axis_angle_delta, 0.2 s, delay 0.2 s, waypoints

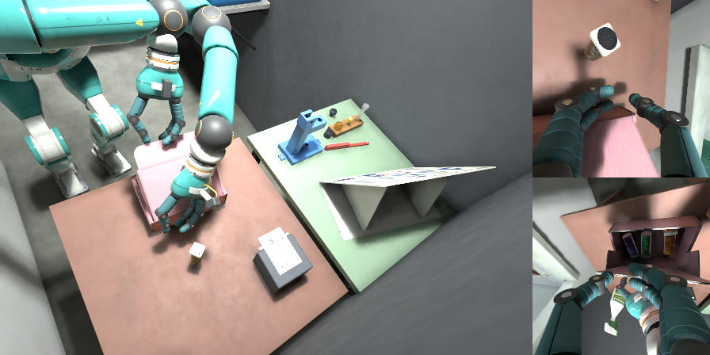R 575 62 190, 32 -37 -87, 32 91 -26, 20, tips 0 -19 145, 12 17 146, -12 18 147. L 726 7 74, 20 -53 -82, -17 -85 50, 20, tips 0 19 145, 12 -18 147, -12 -18 146. Base. Camera 966 -129 727, -27 50 -82, 65 72 23

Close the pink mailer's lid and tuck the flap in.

right position: 0.0 0.0 -0.1; rotation: -0.11 -0.95 -0.30 0.6; gripper: 2.1; thumb: 0.0 0.0 0.0; index: 0.0 0.0 0.0; middle: 0.0 0.0 0.0
left position: -0.4 0.2 -1.1; rotation: 0.08 -0.75 0.65 0.4; gripper: 2.0; thumb: 0.0 0.0 0.0; index: 0.0 0.1 0.0; middle: 0.0 0.0 0.0
base: 0.0 0.0 0.0
